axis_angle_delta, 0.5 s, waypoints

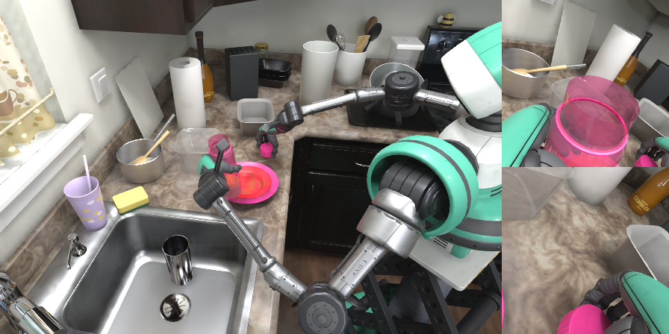R 599 111 944, -1 -1 -100, 100 3 -1, 51, tips 14 14 124, 21 79 125, 4 81 125, -13 74 121, -27 76 109. L 462 364 1089, 25 -86 -46, -96 -29 3, 44, tips 14 -15 124, 21 -71 125, 4 -77 125, -12 -81 121, -28 -78 109. Camera -173 760 1669, 63 -47 -62, -59 -81 1

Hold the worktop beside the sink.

right position: -0.1 0.0 -2.1; rotation: 0.40 -0.88 -0.25 0.5; gripper: 3.6; thumb: 0.2 3.2 -0.8; index: -0.1 -1.7 -0.3; middle: 0.1 -1.2 -0.2; ring: 0.0 -0.4 -0.1; little: 0.0 0.0 0.0
left position: -6.4 10.7 -3.0; rotation: -0.68 0.44 0.59 31.5; gripper: 2.9; thumb: -0.1 -2.9 -0.6; index: 0.0 1.4 -0.3; middle: -0.1 0.9 -0.2; ring: 0.1 0.5 -0.1; little: 0.2 0.3 0.0
